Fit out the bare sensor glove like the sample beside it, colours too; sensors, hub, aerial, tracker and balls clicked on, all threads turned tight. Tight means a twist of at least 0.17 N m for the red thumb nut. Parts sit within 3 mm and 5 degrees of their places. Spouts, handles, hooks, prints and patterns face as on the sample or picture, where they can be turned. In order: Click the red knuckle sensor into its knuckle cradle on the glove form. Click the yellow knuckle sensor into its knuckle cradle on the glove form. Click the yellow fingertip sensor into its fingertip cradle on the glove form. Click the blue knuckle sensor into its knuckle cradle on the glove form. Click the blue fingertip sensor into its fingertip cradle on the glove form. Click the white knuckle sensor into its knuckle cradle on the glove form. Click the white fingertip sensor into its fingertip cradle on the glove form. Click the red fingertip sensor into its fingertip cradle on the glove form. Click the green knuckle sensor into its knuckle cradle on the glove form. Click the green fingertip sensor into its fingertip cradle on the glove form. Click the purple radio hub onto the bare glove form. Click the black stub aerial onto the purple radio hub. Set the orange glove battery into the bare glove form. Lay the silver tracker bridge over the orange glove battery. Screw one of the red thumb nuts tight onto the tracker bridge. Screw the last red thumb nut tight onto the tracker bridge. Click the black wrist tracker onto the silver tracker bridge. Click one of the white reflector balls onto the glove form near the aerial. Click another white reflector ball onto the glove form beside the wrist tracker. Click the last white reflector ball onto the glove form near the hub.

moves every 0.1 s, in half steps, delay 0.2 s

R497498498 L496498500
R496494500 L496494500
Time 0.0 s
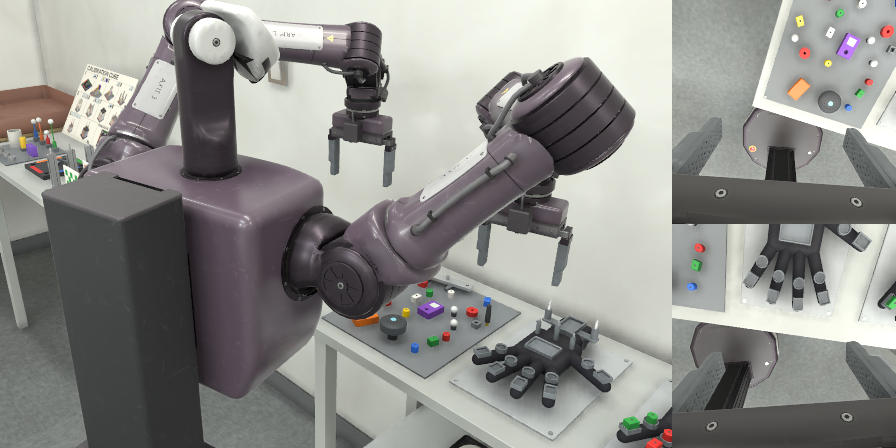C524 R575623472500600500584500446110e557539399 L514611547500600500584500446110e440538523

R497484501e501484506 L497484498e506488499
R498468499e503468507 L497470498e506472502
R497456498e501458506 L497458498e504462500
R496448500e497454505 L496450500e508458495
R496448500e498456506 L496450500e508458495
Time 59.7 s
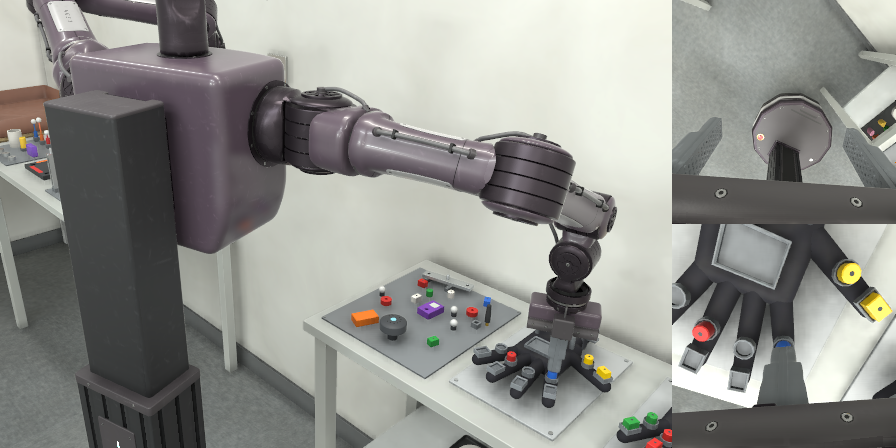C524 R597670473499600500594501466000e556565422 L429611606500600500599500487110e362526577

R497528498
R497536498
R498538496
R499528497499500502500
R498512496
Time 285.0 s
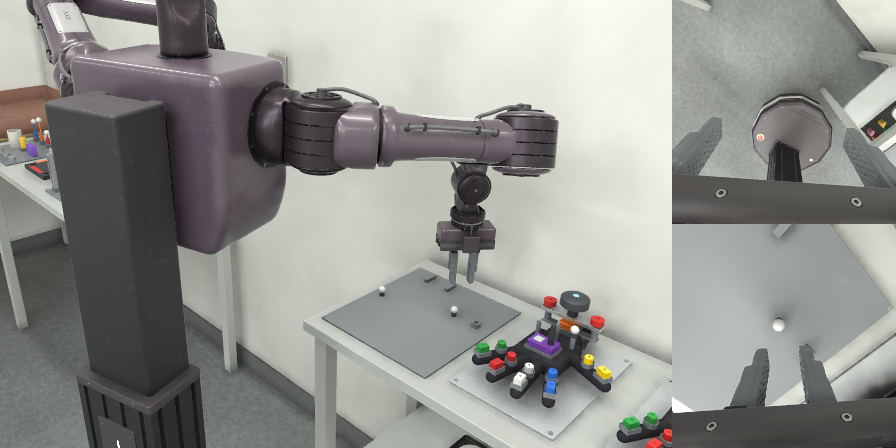C524 R567669541500600499600500508027e569571474 L429611606500600500599500487110e362527577

R498528499
R498514499
hold
hold
R499498497
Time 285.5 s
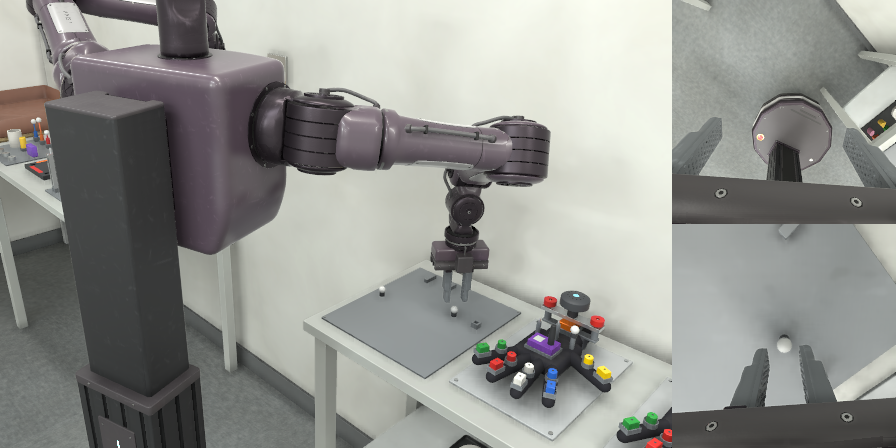C524 R566677542500600500600500508027e569574476 L429611606500600500599500487110e362527577

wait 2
R499518497
R499536497
R498538499
R498528499
R499514497
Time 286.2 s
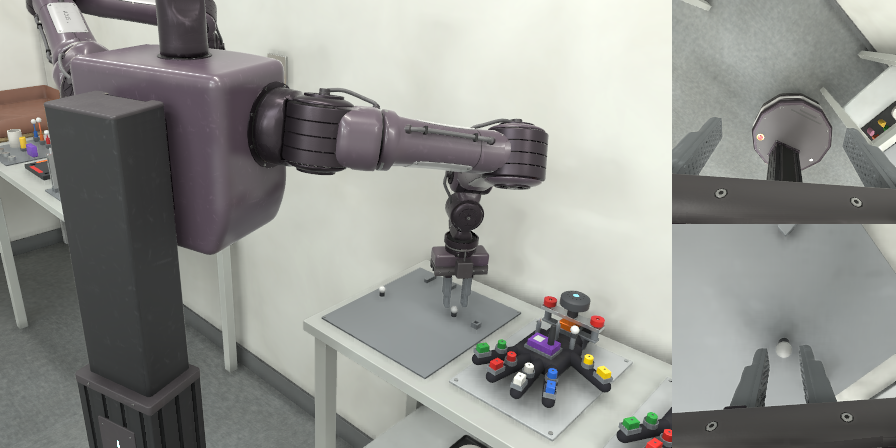C524 R567682542500600500600500508027e568576478 L429611606500600500599500487110e362527577

hold
hold
R498498499500500500473
hold
hold
hold
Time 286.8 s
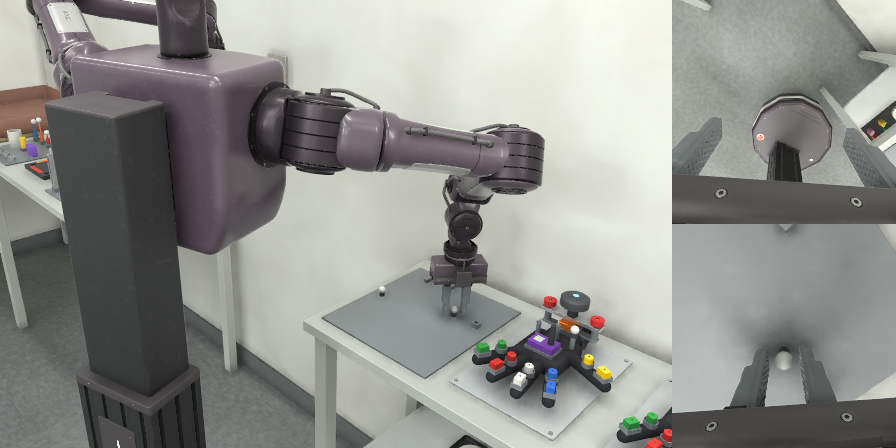C524 R567685542500600500600500508027e568577478 L429611606500600500599500487110e362527577

hold
hold
hold
hold
R498478499
R499458497e503480495
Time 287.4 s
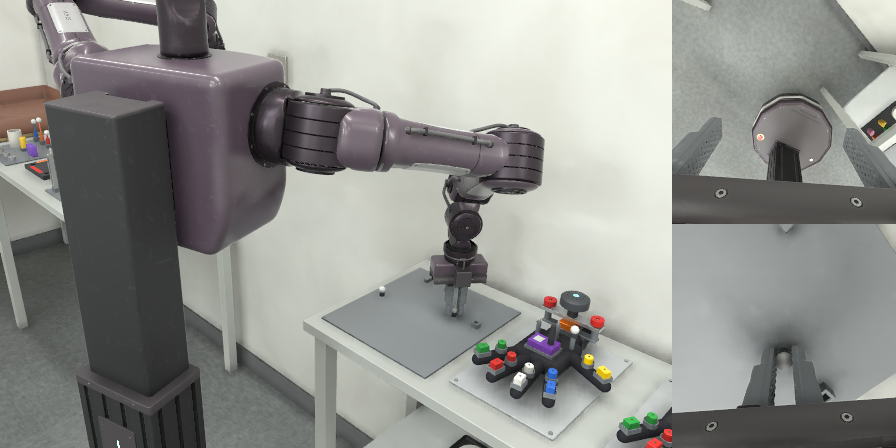C524 R567685542500600500600500508014e568577478 L429611606500600500599500487110e362527577

R502444497500502500500e505472489
R505436492500504500500e506472487
R511430486
R521424478500502500500
R534428465500504500500
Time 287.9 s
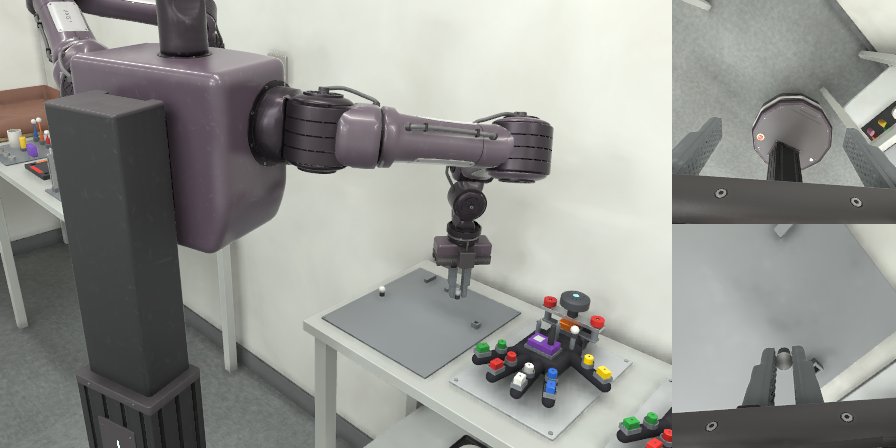C524 R568670540500600500600500506014e570570473 L429611606500600500599500487110e362526577

R545436453500504500500
R557452441500504500500
R567468433500504500500
R570484431500504500500
R570494431500504500500
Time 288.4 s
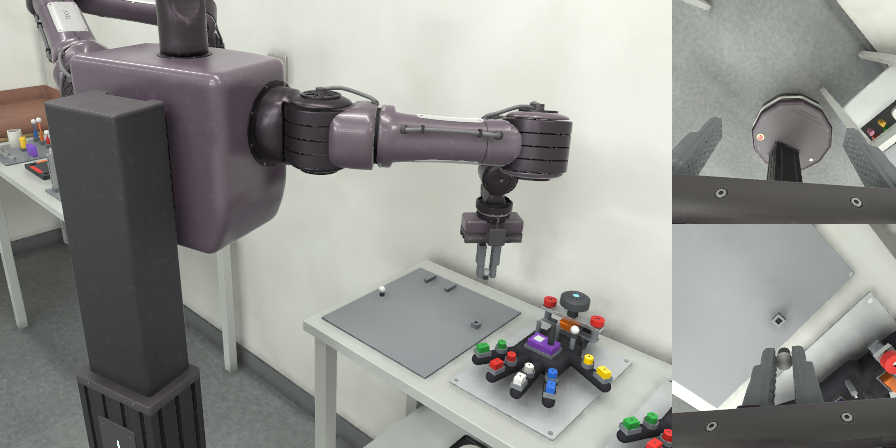C524 R582655527500600500600500503014e570565457 L429611606500600500599500487110e362526577

R570500431
R568504435498504499500
R560506441
R551510450e500498493
R538518463501502498500e501498498
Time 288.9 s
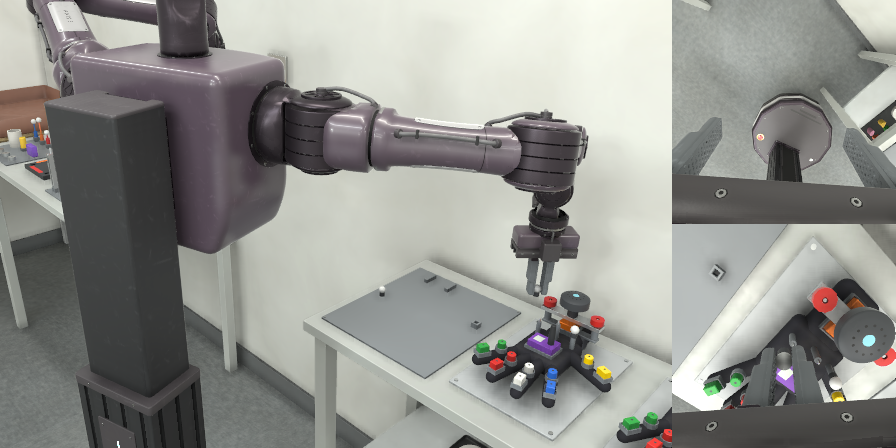C524 R602655509500600500600500499014e568565447 L429611606500600500599500487110e362526577

R523524475
R510524485500502500500
R500520496
R497512501
hold
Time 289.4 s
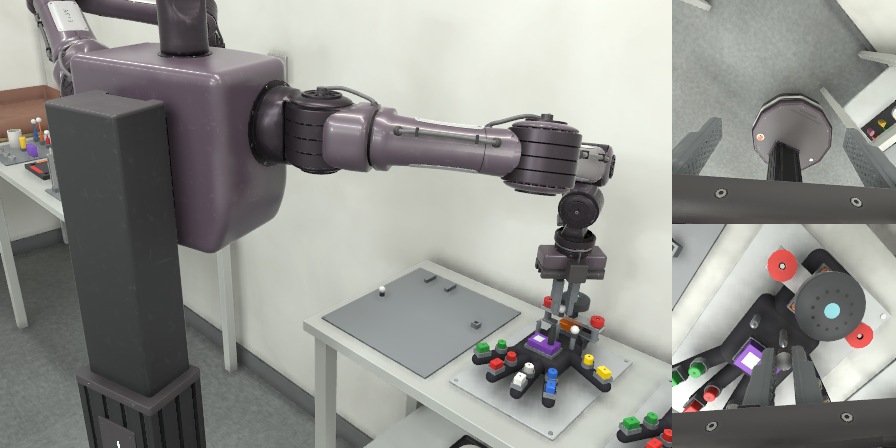C524 R608662503500600500600500498014e568566447 L429611606500600500599500487110e362526577

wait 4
R496496500
hold
hold
hold
R497502501
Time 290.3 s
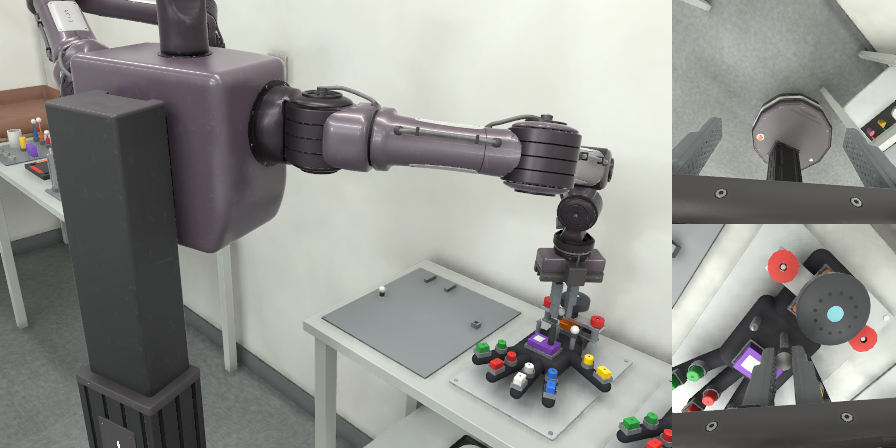C524 R608662503500600500600500498014e568566447 L429611606500600500599500487110e362526577

R497508501
R497510501
R498508499
R497508498
R497508498
R498504499
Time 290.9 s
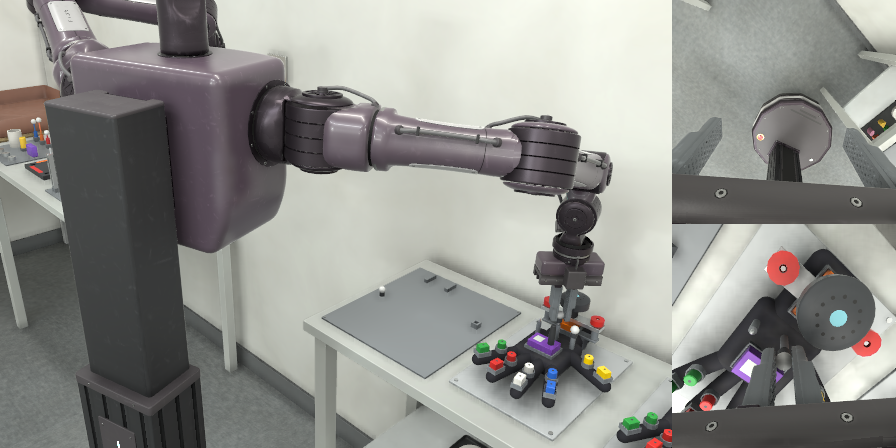C524 R608665503500600500600500498014e568566448 L429611606500600500599500487110e362526577

hold
hold
hold
R498516499
R497528498
R497530498
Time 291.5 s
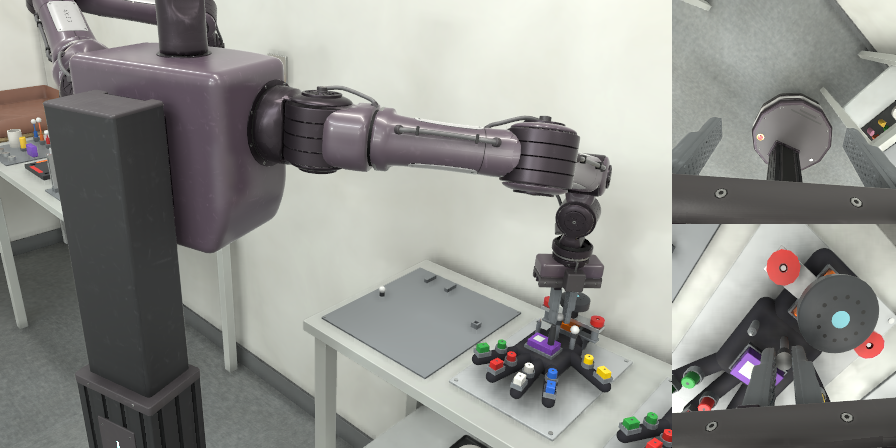C524 R608665503500600500600500498014e568567448 L429611606500600500599500487110e362526577

hold
R497512498
R497498498
R496494500
hold
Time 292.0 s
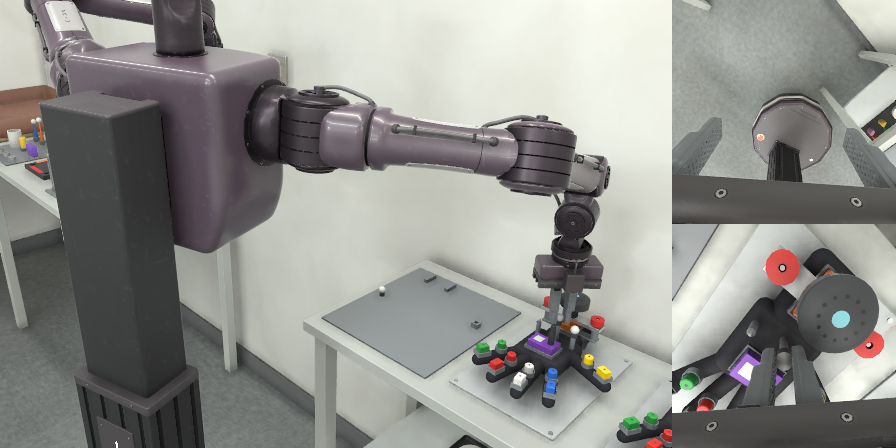C524 R608666503500600500600500498014e568567448 L429611606500600499599500487110e363526577

R496494500
hold
R496494500500500500510
R496494500500500500508
hold
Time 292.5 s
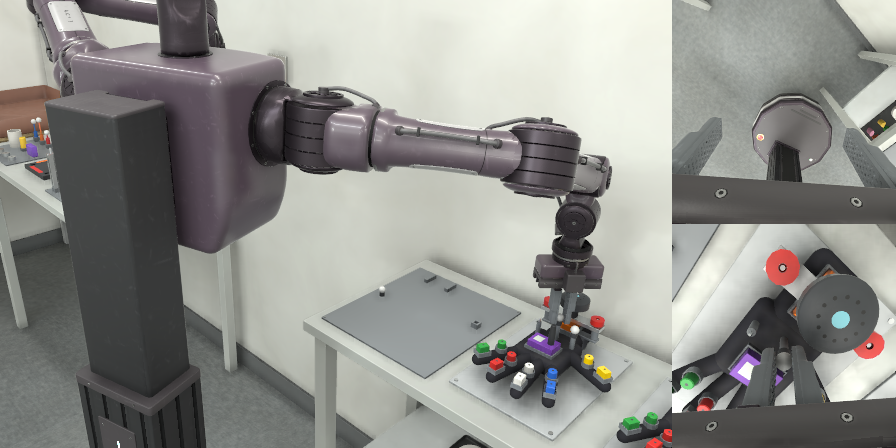C524 R608666503500600500600500498014e568567447 L430611606500600500599500487110e362526577

hold
hold
hold
hold
hold
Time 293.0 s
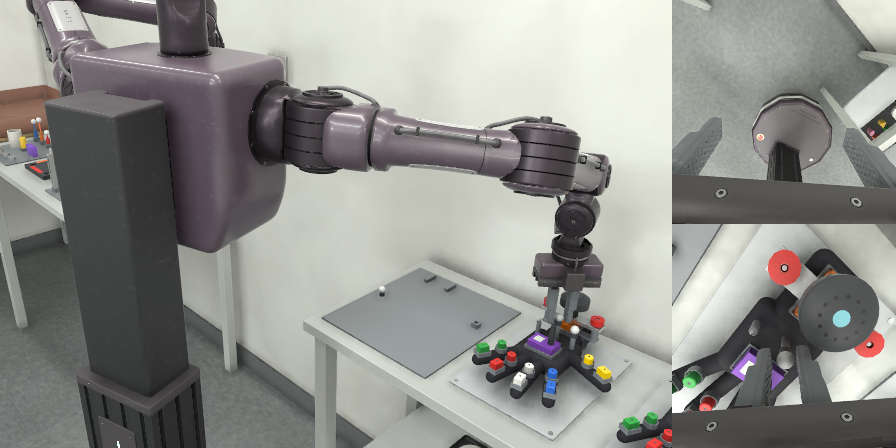C524 R608665503500600501600500498022e568567447 L429611606500600500599500487110e362526577

hold
hold
R498478499
R494458501
R480454513
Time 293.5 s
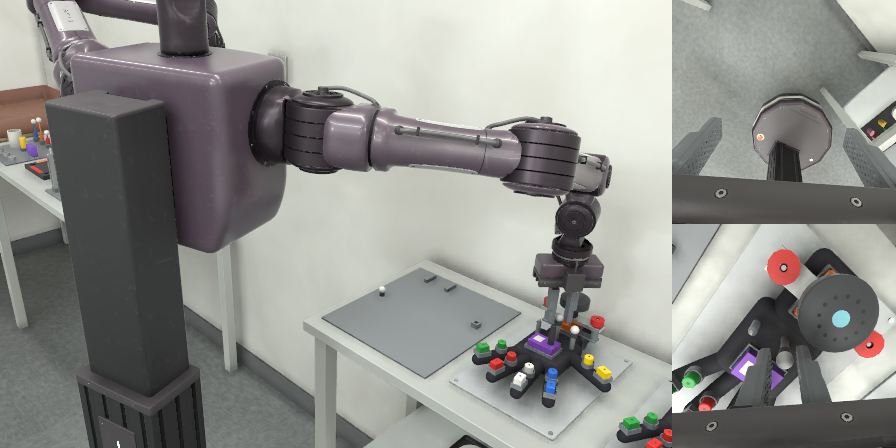C524 R608663503500600500600500498022e568566447 L429611606500600500599500487110e362526577

R462462526498498499500
R446474539
R433484549500496500505
R424490556e509496527
R419494560500498500500e509494537
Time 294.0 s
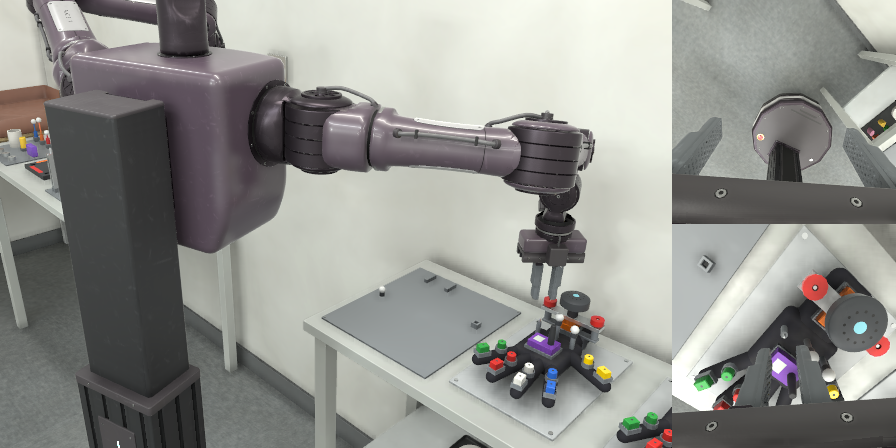C524 R597655512500600500600500500022e568565447 L429611606500600500599500487110e362526577

R418494561500496500500
R416496560
R416498560502496501500
R415498562502496501500
R415500562e506492573
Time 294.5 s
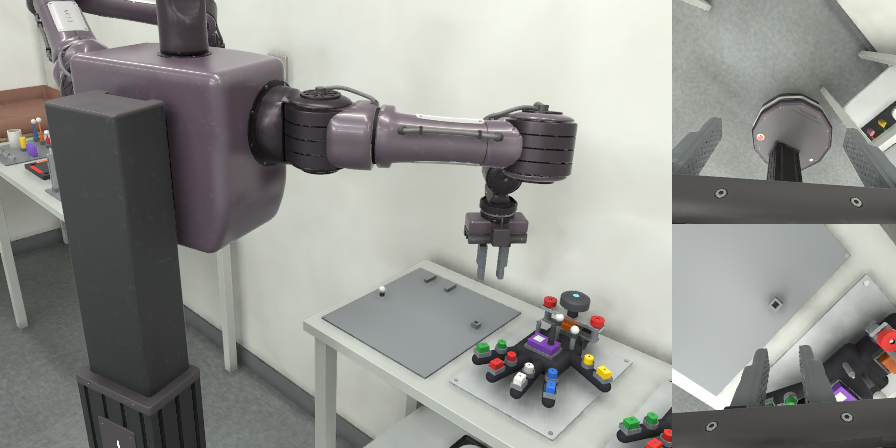C524 R574654529500600500600500503027e570565458 L429611606500600500599500487110e362526577

R416500560500496500500e501484579
R418498561500496500500e494478584 Le506496502
R418502561e490486586
R419510560500496500500e486500584
R420518558e480510587
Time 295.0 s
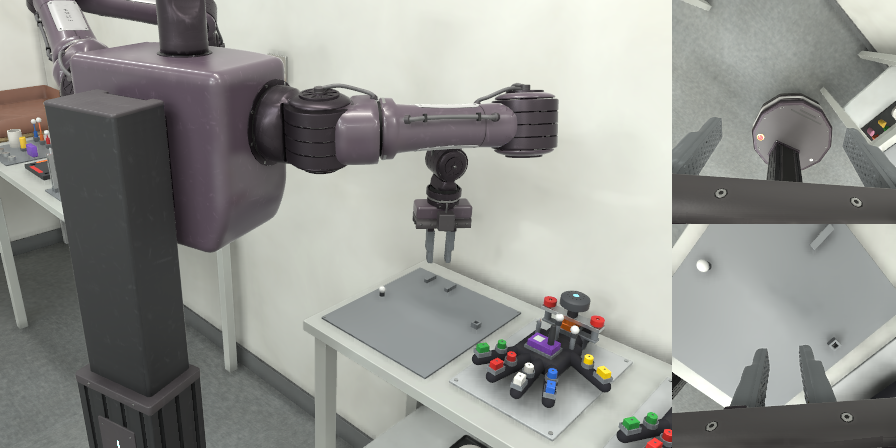C524 R551654546501600500600499506027e569561479 L429611606500600500599500487110e362526577

R424530556502496501500e475518584
R430540550502496501500
R446552536
R464558527500498500500
R480556513
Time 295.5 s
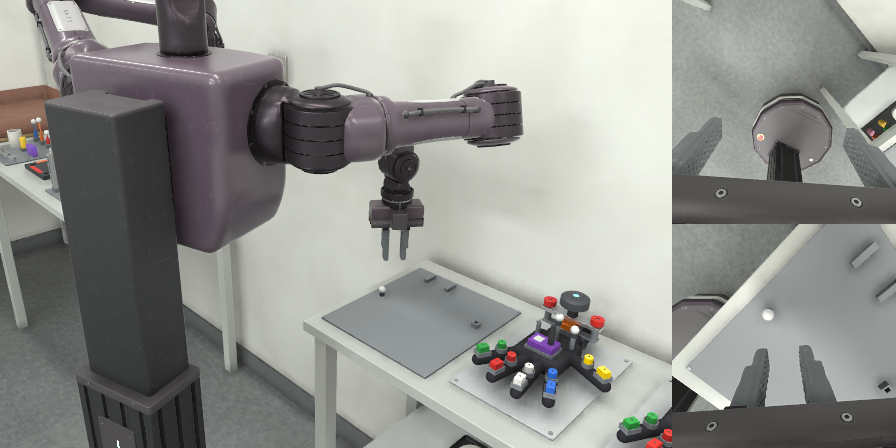C524 R532664561500600500600500509027e562567499 L429611607500600500599500487110e362526577

R492548505502498501500
R498536499
R499524497
R499512497
R501502498
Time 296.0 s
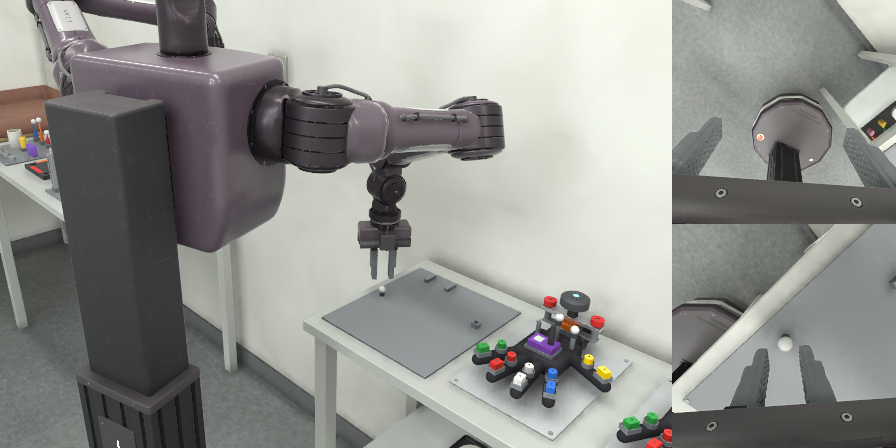C524 R529677563500600500599500510027e559573504 L429611606500600500599500487110e362526577

hold
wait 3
R503500495
hold
hold
hold
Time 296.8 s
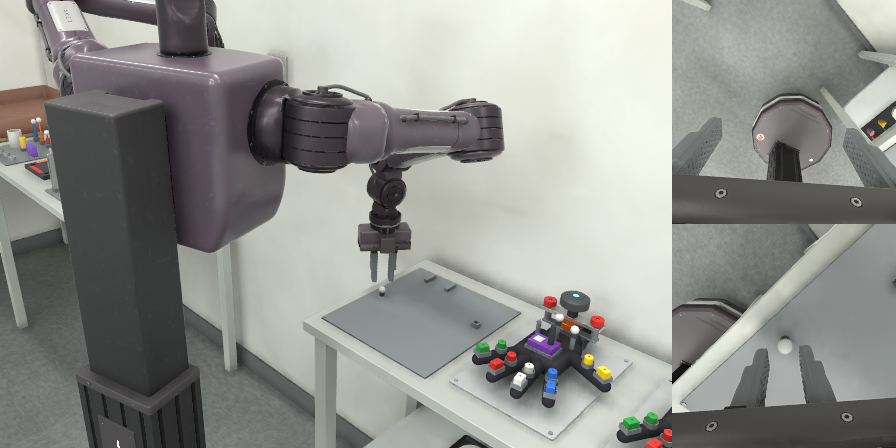C524 R529677563500600500599500510027e559574503 L429611606500600500599500487110e362526577

R501518498
R501536498
R499538497
R499528497
R499514497
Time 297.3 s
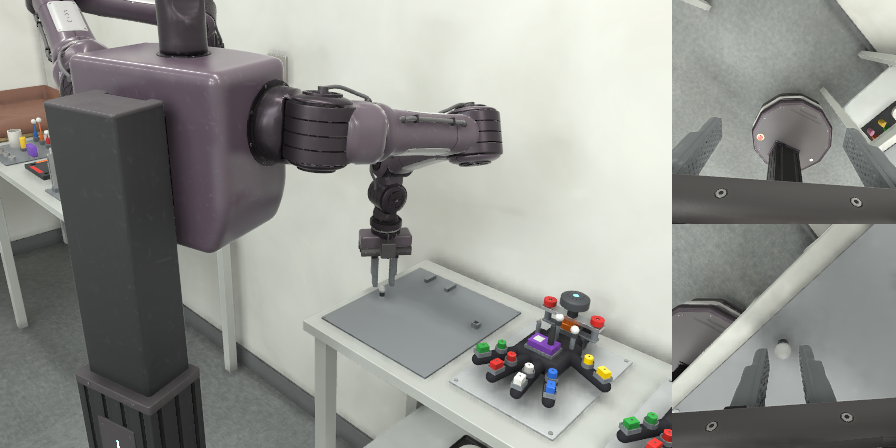C524 R529682563500600500599500510027e558577504 L429611606500600500599500487110e362526577

R499504497
hold
R499498497500500500473
hold
hold
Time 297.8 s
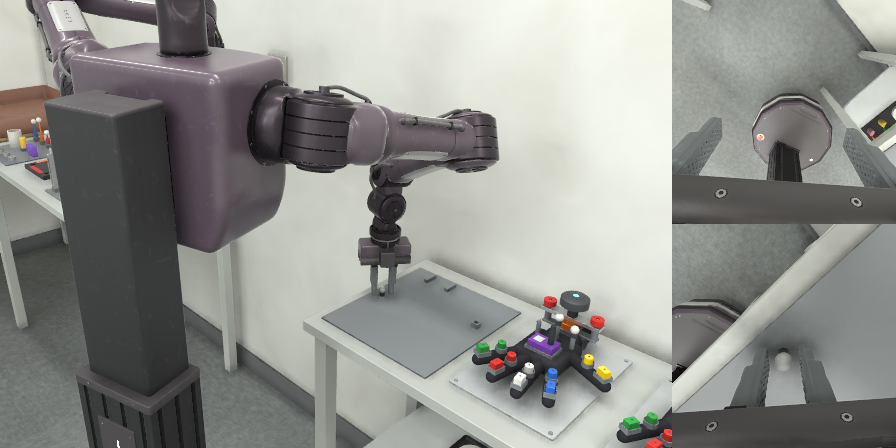C524 R529685562500600500599500510027e557578505 L429611606500600500599500487110e362526577

hold
hold
hold
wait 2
R499478497
R502456497
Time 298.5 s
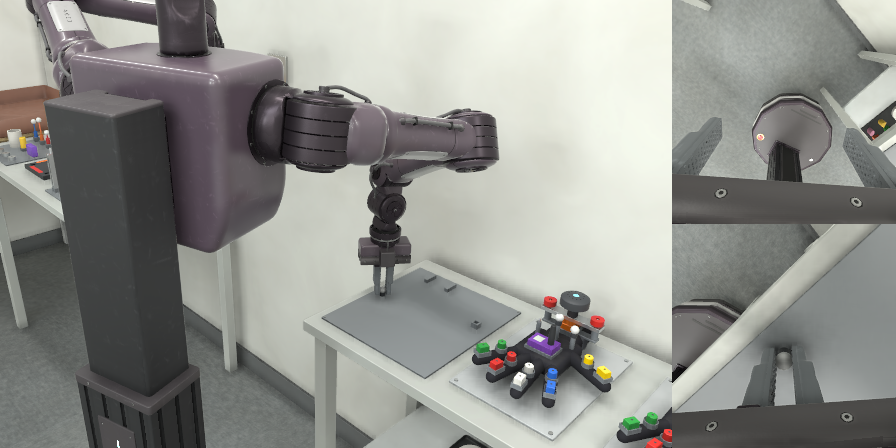C524 R529685563500600500599500510014e557578505 L429611606500600500599500487110e362526577

R506440494
R510434488
R523428479
R539428468
R555436455
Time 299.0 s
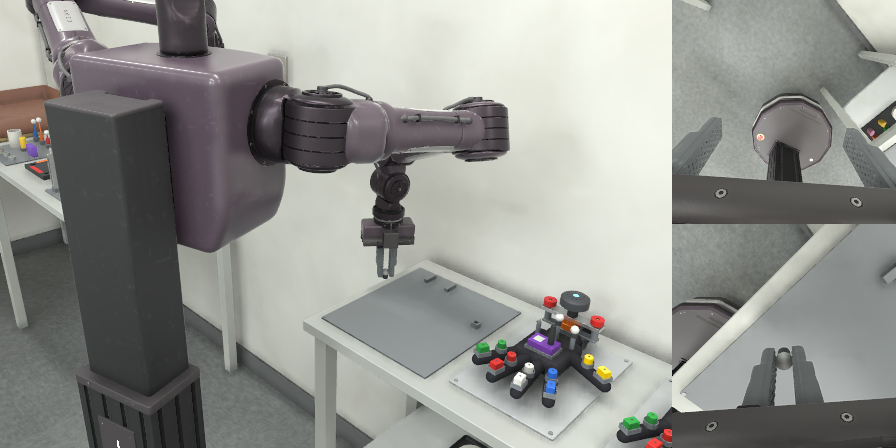C524 R532669560500600500599500510014e562571499 L429611606500600500599500487110e362526577

R569448445e527468432
R578464438500502500500e524474425
R580476435e519486422
R581486433e514494423
R583492434e508494429
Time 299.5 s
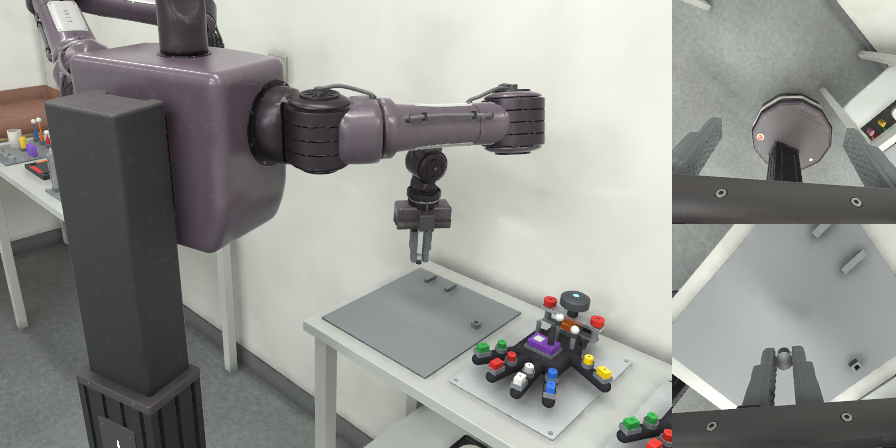C524 R551657546500600500600500509014e569563478 L429611606500600500599500487110e362526577

R583498434e502498435
R583500437e499500442
R583500434498502499500e500500445
R583500434e498500451
R582502436e495502459
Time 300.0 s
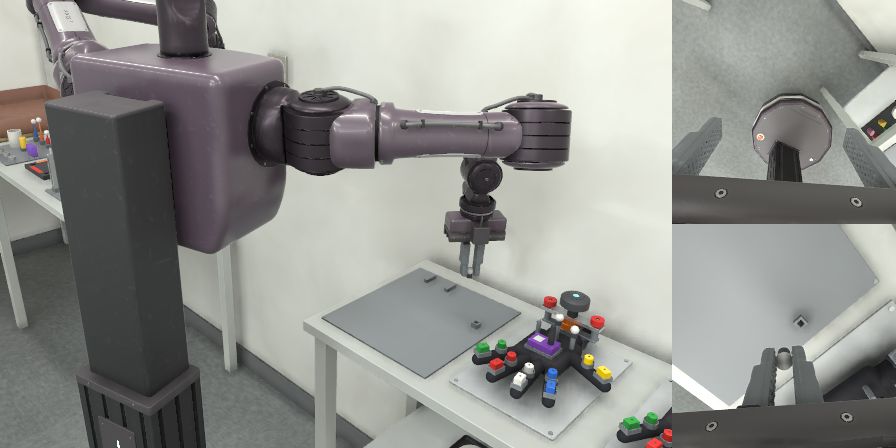C524 R575656528500600500600500509014e570562459 L429611606500600500599500487110e362526577

R579504437e496502466
R573506442501502498500e494502472
R563510450
R547516461
R532522473
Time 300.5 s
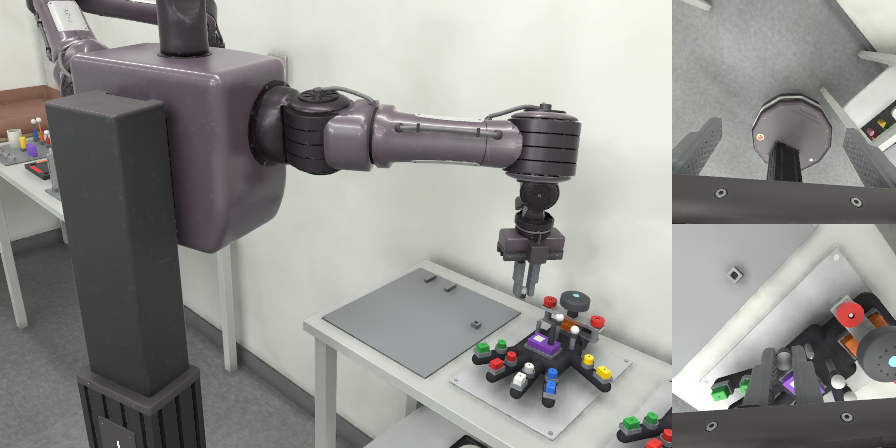C524 R596658512500600500600500508014e568563448 L429611606500600500599500487110e362526577

R516524486
R502522494
R498512499
hold
hold
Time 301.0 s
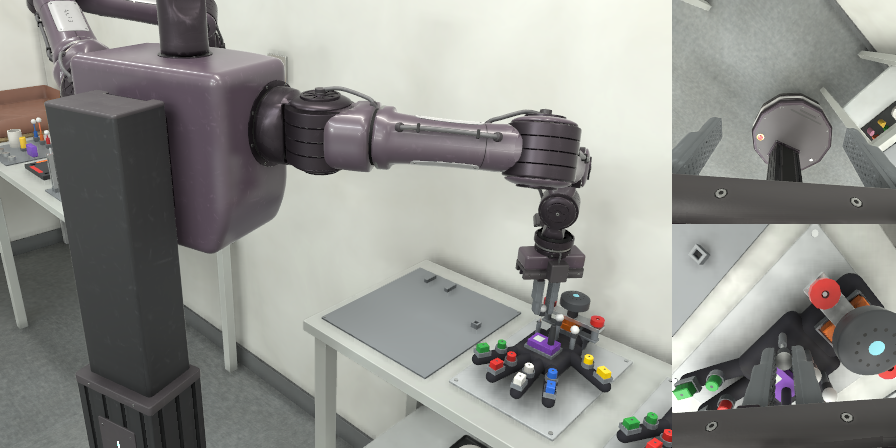C524 R601664508500600500600500508014e568564449 L429611606500600500599500487110e362526577

hold
hold
R494498501
hold
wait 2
R497502501
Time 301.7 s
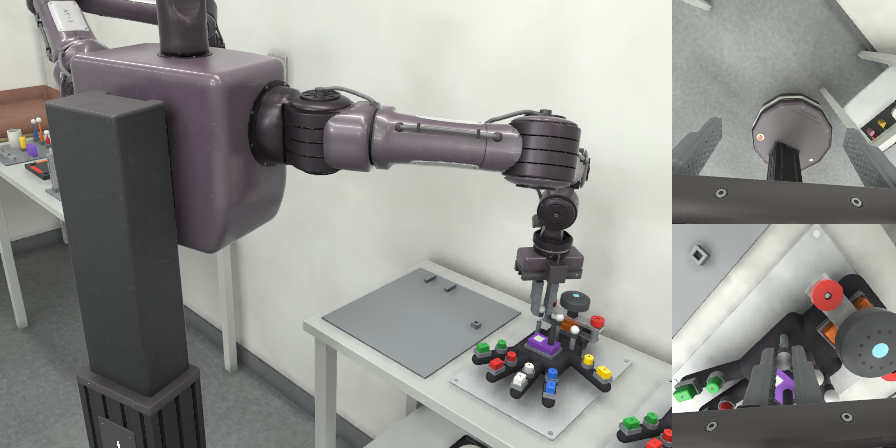C524 R601664509500600500600500508014e568564449 L429611606500600500599500487110e362526577

R497506501
R498510499
R498510499
R498508499
R498506499
R497504501
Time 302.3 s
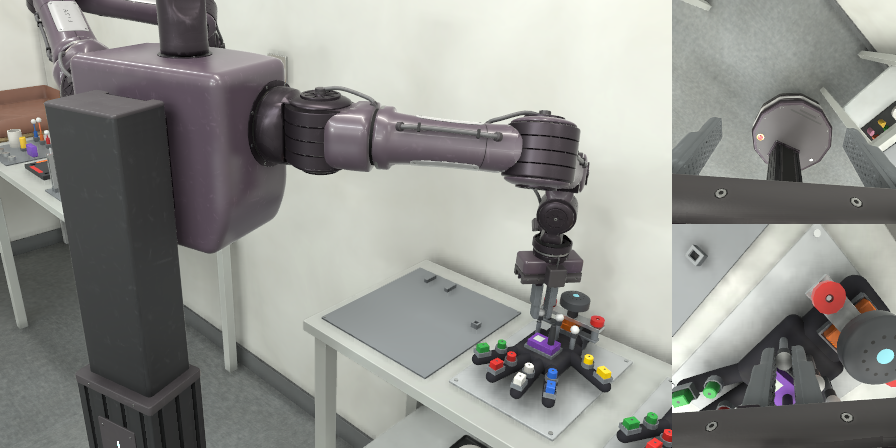C524 R601667509500600500600500508014e569565450 L429611606500600500599500487110e362526577

hold
hold
hold
R498516499
R497528501
R497530501
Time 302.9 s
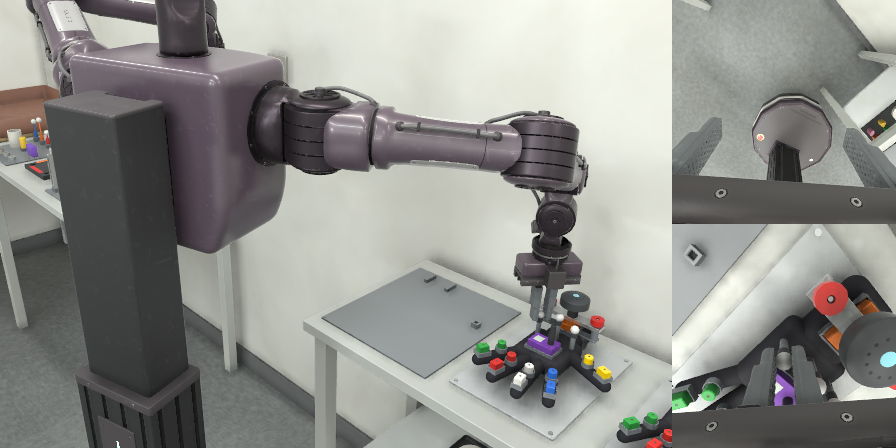C524 R601667509500600500600500508014e569565450 L429611606500600500599500487110e363526577

R498528499
R498512499
R498498499
R497494501
hold
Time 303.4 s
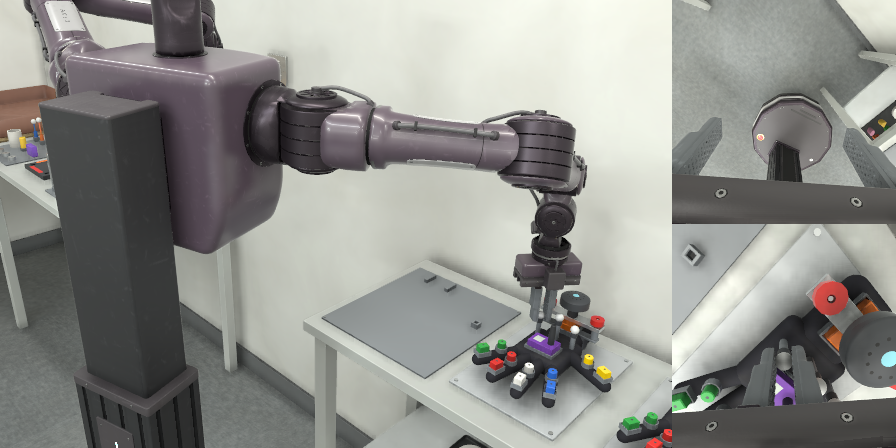C524 R601667509500600500600500507014e569566450 L429611606500600500599500487110e363526577

R497494501
hold
R497494501500500500510
R497494501500500500508
hold
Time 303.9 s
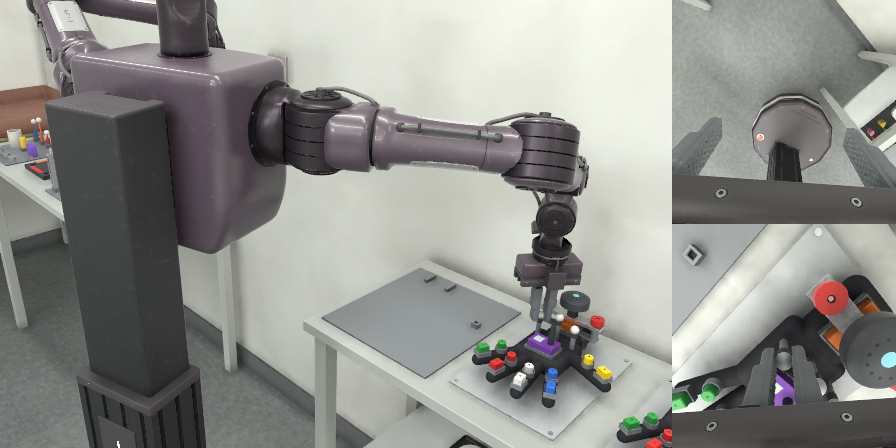C524 R601667509500600500600500508014e568565450 L429611606500600500599500487110e362526577

hold
hold
hold
hold
hold
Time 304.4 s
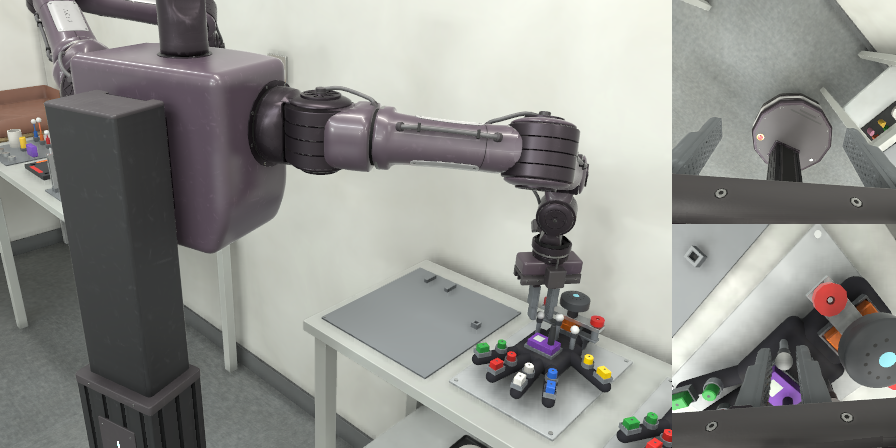C524 R601667509500600500600500508022e568565450 L429611606500600500599500487110e362526577

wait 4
R497478498
R497456498
R498440499
R502430497500500500540
R512422493500500500540
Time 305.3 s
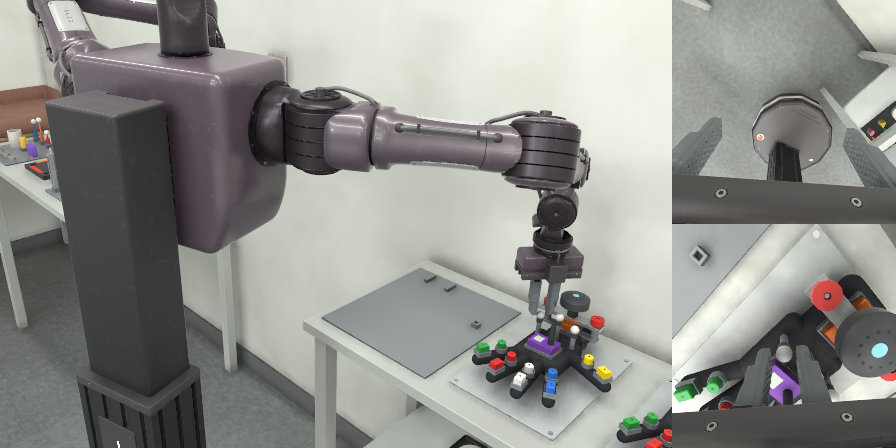C524 R601661509500600500600500508022e568564447 L430611606500600500599500487110e362526577

R524420489499500502540
R526430488499500502540e502476508 Le505500503
R525440490500500500540e500462512
R523448491500500500540e500458512
R517456492498500499530e500464514
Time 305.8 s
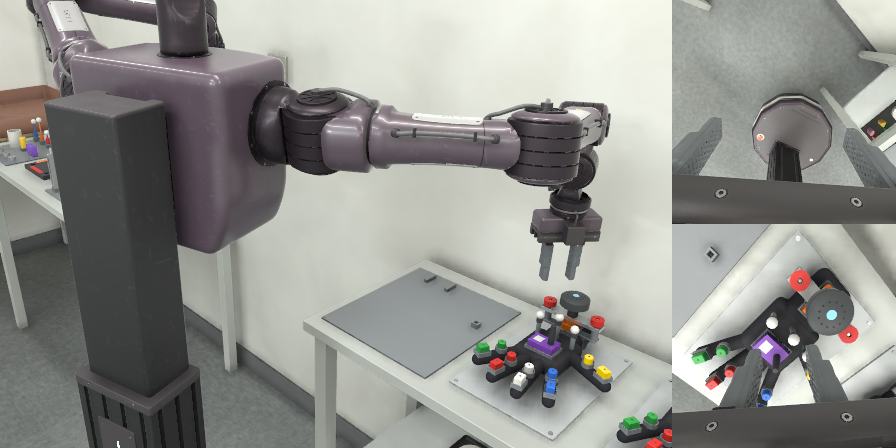C524 R606641507500600500600500508053e567558446 L429611606500600500599500487110e362526577

R510468495e500474512
Re500488507
hold
hold
hold
